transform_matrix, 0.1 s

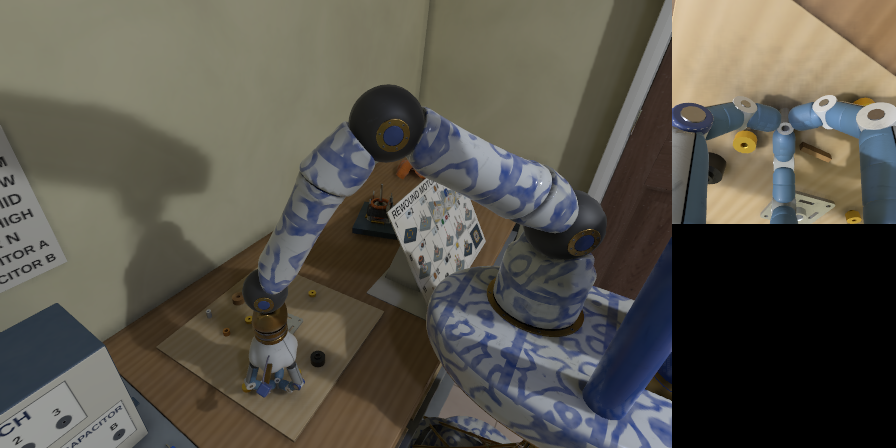R 427 305 16, 0 0 -100, 100 8 0, 8, tips 0 -11 133, 11 6 133, -10 6 134. Base. Camera 65 610 681, 49 -69 -53, -82 -58 0
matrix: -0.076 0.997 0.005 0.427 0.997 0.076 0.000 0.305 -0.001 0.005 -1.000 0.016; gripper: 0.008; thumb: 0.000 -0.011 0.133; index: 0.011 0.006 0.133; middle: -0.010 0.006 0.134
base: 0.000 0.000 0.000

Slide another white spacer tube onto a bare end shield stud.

matrix: -0.067 0.998 0.005 0.428 0.998 0.067 0.000 0.305 -0.001 0.005 -1.000 0.016; gripper: 0.000; thumb: 0.000 -0.009 0.130; index: 0.006 0.003 0.128; middle: -0.005 0.003 0.129
